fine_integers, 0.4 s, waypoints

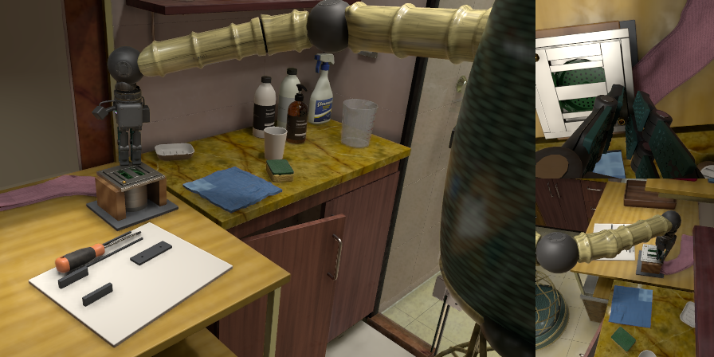R 975 -66 122, 2 2 -100, 82 -57 0, 15. Base. Camera 61 724 635, 48 -76 -43, -83 -56 6
97460,-6602,12172,-27733,-14554,-403,1478,0,0,0

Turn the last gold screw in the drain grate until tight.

96592,-6303,12144,-21943,-22324,-283,1476,14,-2,1
